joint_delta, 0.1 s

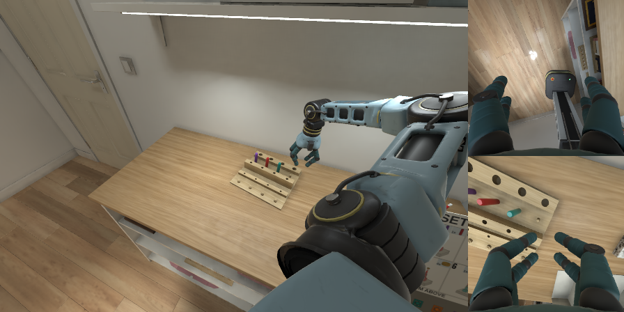R joints 41 109 -67 87 -73 68 -56, 288 -638 138, -1 0 -100, -83 -55 1, 25, tips 19 -21 131, 19 20 131, -19 21 131, -19 -21 131. L joints 116 42 -101 86 -71 98 -47, 509 213 341, 0 0 -100, 0 -100 0, 112, tips 19 66 131, 19 -66 131, -19 -66 131, -19 66 131. Torso joints 726. Base. Head -46 41. Camera 111 -62 634, 52 -54 -66, -72 -70 0

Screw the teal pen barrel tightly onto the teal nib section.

R503433533457461521214499i500500500m500500500r500500500 B500500500 E500500
